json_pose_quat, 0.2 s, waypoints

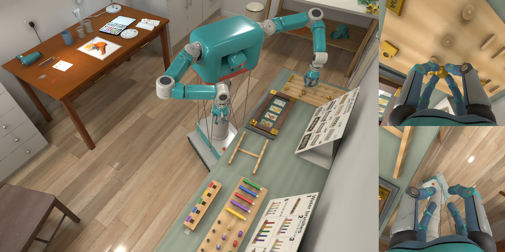R 386 -275 137, -1 -1 -100, -94 -35 1, 36, tips 0 -24 123, 25 0 123, 0 25 123, -25 0 123. L 362 453 68, 0 0 -100, -30 95 0, 19, tips 0 16 123, 16 0 123, 0 -16 122, -17 0 123. Base. Camera 1181 -840 1246, -58 27 -77, 47 88 -4
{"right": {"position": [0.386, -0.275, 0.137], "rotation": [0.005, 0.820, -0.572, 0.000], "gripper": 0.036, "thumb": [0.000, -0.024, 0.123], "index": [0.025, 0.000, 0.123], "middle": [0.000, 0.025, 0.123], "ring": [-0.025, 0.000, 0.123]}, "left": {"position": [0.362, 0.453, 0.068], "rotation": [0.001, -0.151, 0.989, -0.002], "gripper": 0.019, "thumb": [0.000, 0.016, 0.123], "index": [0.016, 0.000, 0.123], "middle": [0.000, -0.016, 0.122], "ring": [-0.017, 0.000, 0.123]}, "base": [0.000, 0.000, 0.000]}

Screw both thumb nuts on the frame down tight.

{"right": {"position": [0.405, -0.183, 0.118], "rotation": [0.003, 0.871, -0.492, 0.000], "thumb": [0.000, -0.024, 0.122]}, "left": {"position": [0.336, 0.377, 0.082], "rotation": [0.001, -0.026, 1.000, -0.001], "gripper": 0.005, "thumb": [0.000, 0.005, 0.117], "index": [0.000, 0.000, 0.115], "middle": [0.000, -0.001, 0.114], "ring": [-0.001, 0.000, 0.114]}}
